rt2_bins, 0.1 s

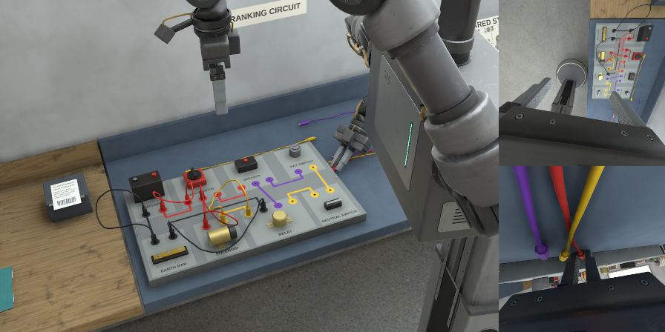R 99 -507 16, 62 44 -65, -58 82 0, 13. L 450 -79 590, 0 0 -100, 0 -100 0, 110. Base. Camera 470 828 1135, -6 -78 -63, -99 12 -5

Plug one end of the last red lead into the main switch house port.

0 128 129 137 128 128 126 255 128 128 128 128 128 128 0 128 128 128
